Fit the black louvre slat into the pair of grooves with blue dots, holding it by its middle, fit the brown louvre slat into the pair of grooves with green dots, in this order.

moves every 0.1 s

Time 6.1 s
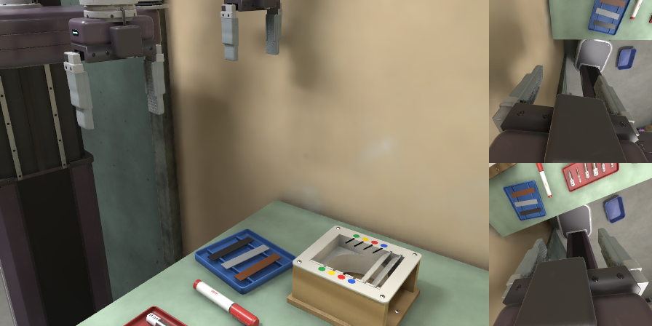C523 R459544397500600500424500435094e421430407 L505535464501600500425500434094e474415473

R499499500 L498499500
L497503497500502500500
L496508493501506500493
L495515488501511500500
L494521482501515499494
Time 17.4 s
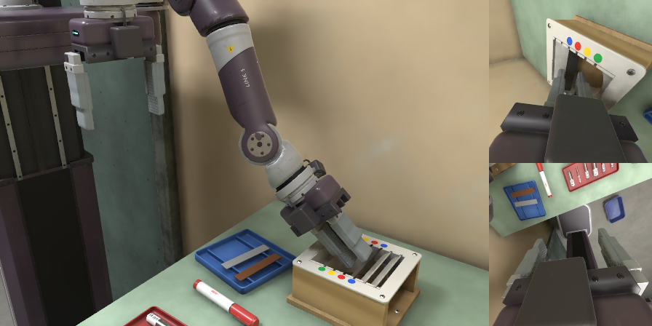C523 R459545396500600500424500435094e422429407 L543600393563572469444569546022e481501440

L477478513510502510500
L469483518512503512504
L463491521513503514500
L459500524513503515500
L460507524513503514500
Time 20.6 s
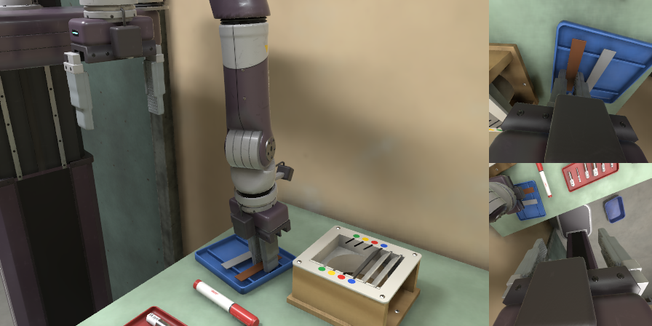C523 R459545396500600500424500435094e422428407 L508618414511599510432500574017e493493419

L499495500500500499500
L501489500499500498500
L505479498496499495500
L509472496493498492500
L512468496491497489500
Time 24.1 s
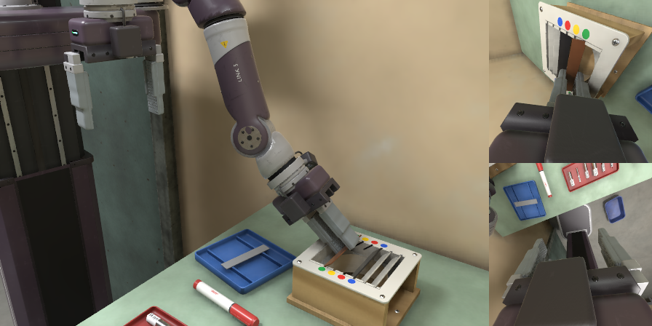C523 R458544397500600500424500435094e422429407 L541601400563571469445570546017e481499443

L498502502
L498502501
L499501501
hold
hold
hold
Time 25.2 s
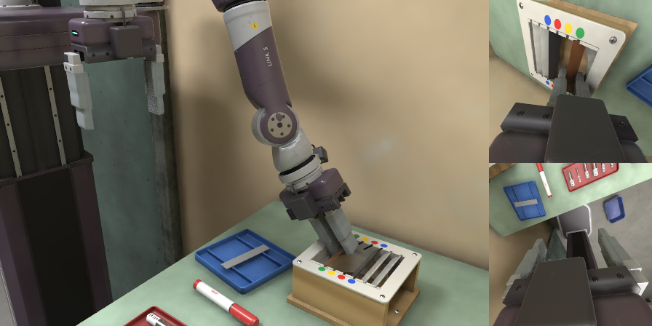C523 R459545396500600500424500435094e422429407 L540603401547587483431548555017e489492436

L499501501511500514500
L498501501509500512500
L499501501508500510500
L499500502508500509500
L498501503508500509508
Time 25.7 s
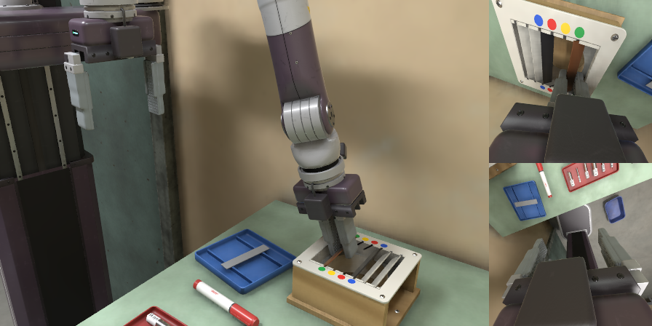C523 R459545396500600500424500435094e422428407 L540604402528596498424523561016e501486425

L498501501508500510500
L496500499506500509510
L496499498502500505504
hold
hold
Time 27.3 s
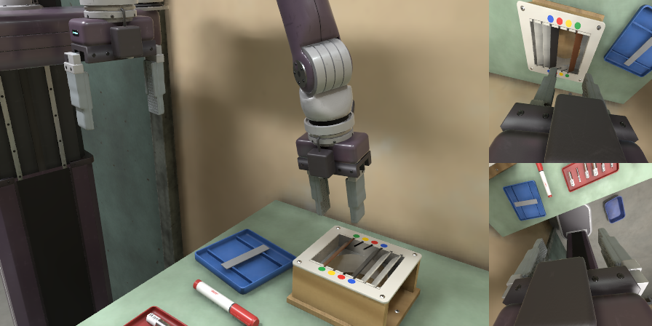C523 R459545396500600500424500435094e422428407 L537584401518598504422512562050e500468426

L496473500
L497485500500500500500
hold
hold
hold
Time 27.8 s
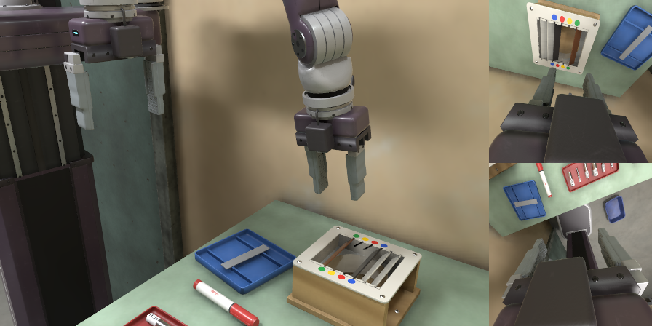C523 R459545396500600500424500435094e422428407 L536577401518598504422511562050e498462427

hold
hold
hold
hold
hold
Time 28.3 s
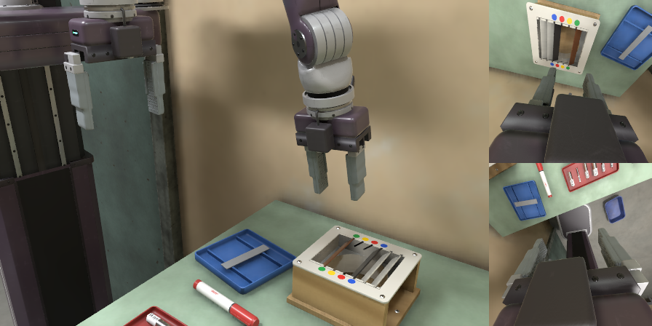C523 R459545396500600500424500435094e422428407 L536577401518598505422511562050e498462427

hold
hold
hold
hold
hold
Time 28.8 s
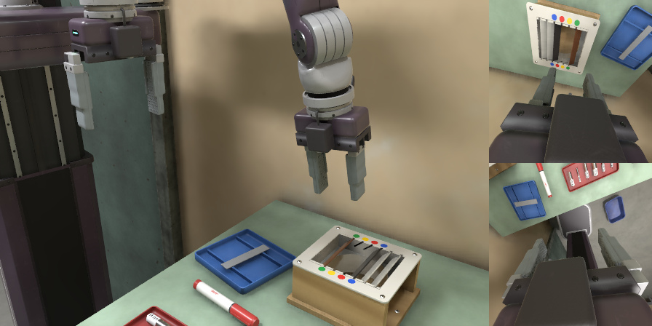C523 R459545396500600500424500435094e422428407 L536577401518598505422511562050e498462427

done
